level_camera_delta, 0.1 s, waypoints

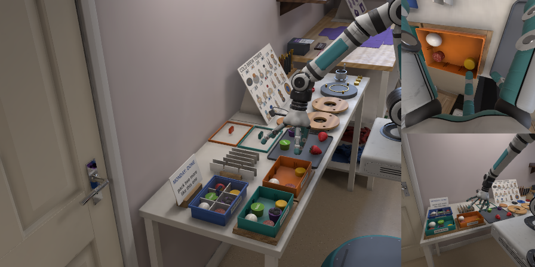R 297 875 1499, -17 95 -25, 96 22 19, 122, tips 0 -119 127, 112 -36 129, 37 51 146, -12 22 156, -112 -36 129. Base. Camera 988, -3 47 88, 100 6 0

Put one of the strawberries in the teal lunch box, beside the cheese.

R536500549495521496499t500500500i500500500m500500500r500500500l500500500 B500500500
